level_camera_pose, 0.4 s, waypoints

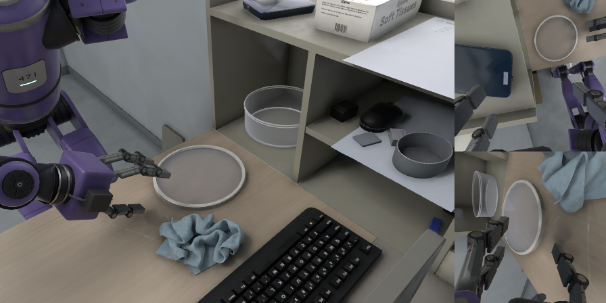R -172 480 495, 57 60 56, -42 80 -43, 81. L 3 166 725, 0 100 0, -75 0 -66, 128. Camera 545, -1 62 78, 100 2 0
R457620374557560556458580457081 L501541431500600500425500434128

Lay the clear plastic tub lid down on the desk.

R454607371555562556456578456128
